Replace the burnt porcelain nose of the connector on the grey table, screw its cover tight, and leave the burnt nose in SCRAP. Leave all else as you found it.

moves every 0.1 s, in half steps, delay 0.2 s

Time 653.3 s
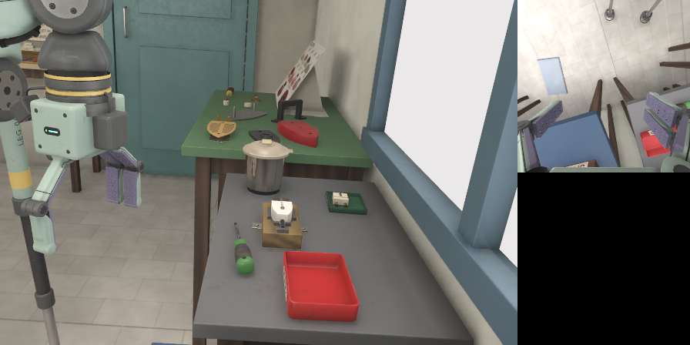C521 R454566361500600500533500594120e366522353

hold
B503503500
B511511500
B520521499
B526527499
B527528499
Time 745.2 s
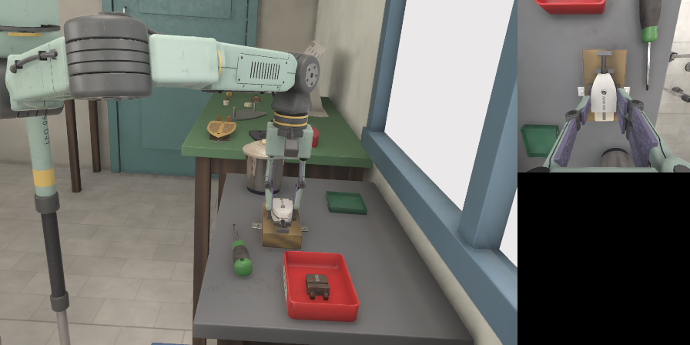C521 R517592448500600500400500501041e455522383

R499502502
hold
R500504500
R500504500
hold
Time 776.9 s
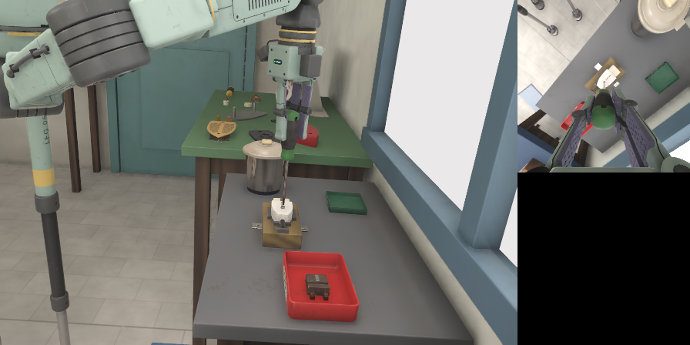C521 R516555444500600500561500579028e454517383

hold
hold
R500502500
R499506497
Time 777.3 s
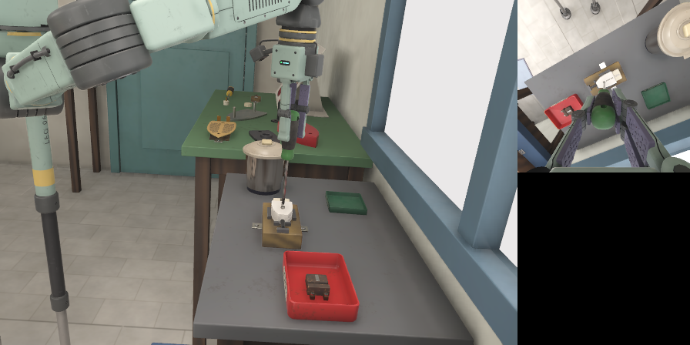C521 R516555444500600500547500588028e453517383

R501508498
R501510498
R500506500
hold
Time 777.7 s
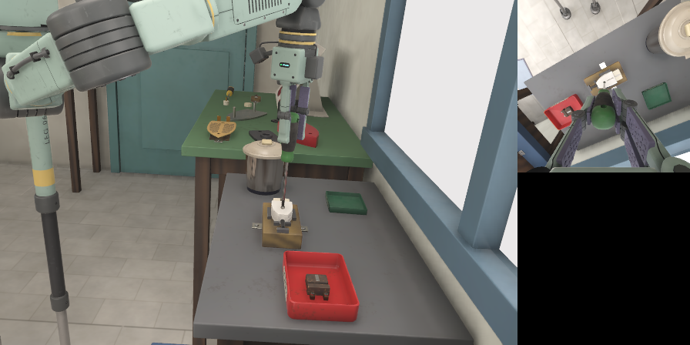C521 R516556444500600500547500588028e453517382

hold
R499502502500534500500
R501502503500570500500
R501502503500600500500
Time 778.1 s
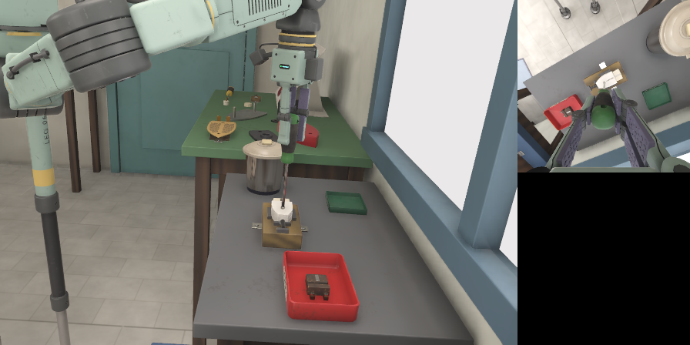C521 R516556444500600500548500588028e453517382

R501502503500612500500e486462506
R501502503500618500500
R501502503500618500500
R501502503500616500500e496490503
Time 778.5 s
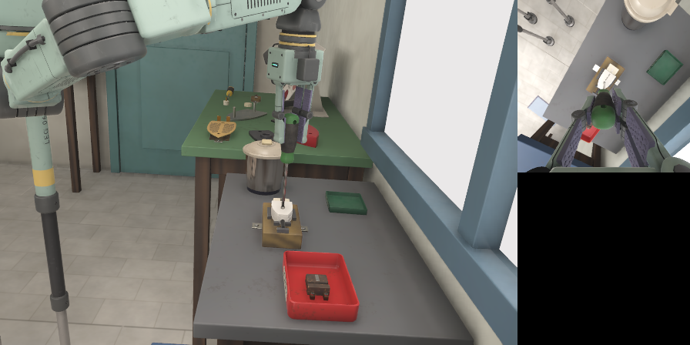C521 R516556444500600500594500535028e451510384

R501502503500618500500e500500500
R502502501500618500500e505510498
R502502501500620500500
R502502501500618500500e502502501
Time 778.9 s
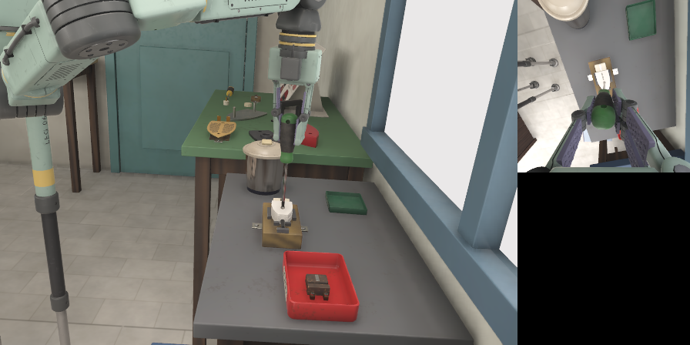C521 R516556445500600500589500455028e450508384

R502502501500618500500e501498503
R503502499500618500500e505512498
R503502499500618500500e500500500
R503502499500618500500e503504499
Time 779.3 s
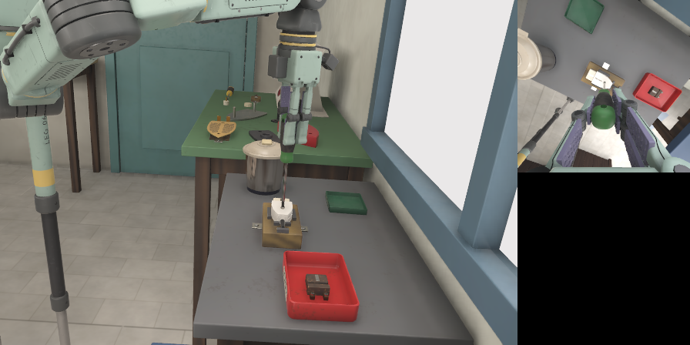C521 R517556445500600500537500407028e450508385

R501502498500620500500e500500500
R501502498500620500500e501506498
R501502498500618500500e498502499
R501502498500620500500e497496501
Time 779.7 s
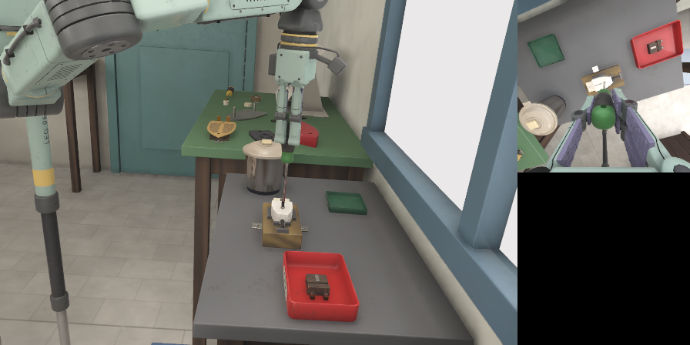C521 R517556445500600500456500410028e451509384

R501502498500620500500e499502497
R499502497500618500500
R499502497500614500500
R498502499500608500500e493490501
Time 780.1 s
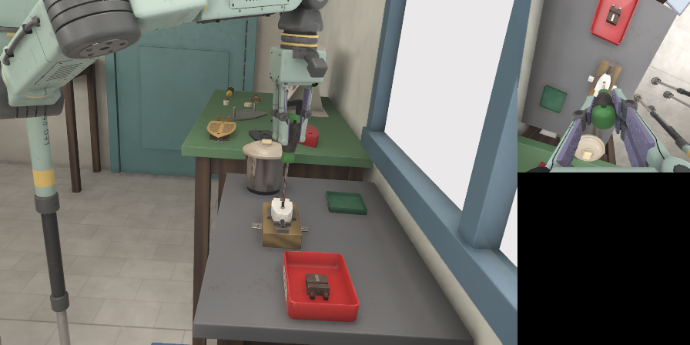C521 R517556444500600500404500473028e450508384

R500502500500590500500e501506498
R500496500500552500500
R500492500500508500500
R500490500501462498500
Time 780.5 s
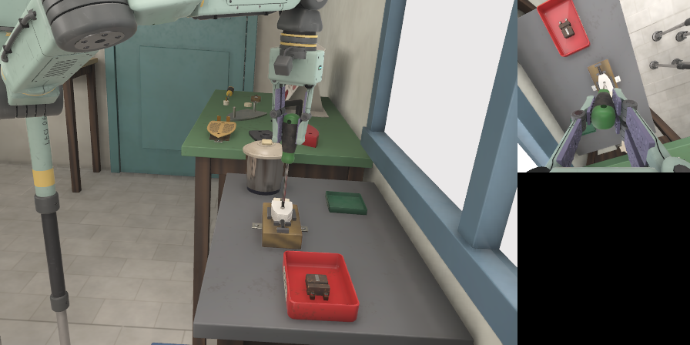C521 R517557444500600500413500549028e449506385

R502494501500428500500
R502500501500404500500
R501500503500392500500
R501500503500386500500
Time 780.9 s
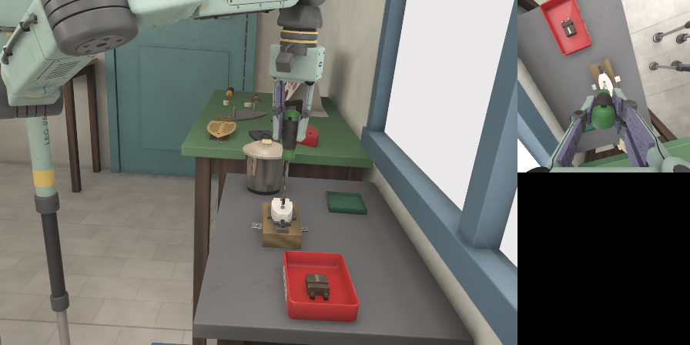C521 R517555444500600500402500520028e451509384

R501500503498384499500
R501500503500382500500
R499500502500384500500
R499500502500384500500e502502501
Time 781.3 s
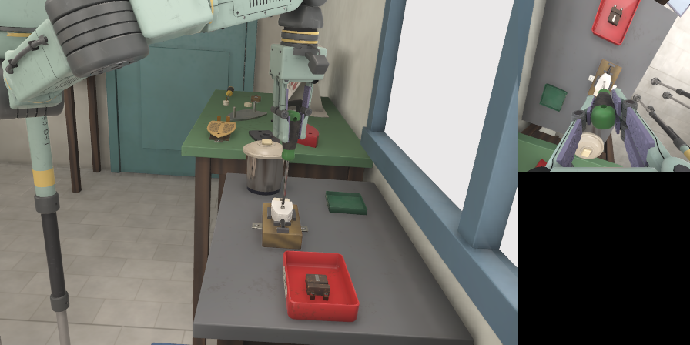C521 R517555444500600500413500451028e453514384

R499500502500382500500
R497498501500382500500e500500500
R497500501500380500500e498496499
R498500499500382500500
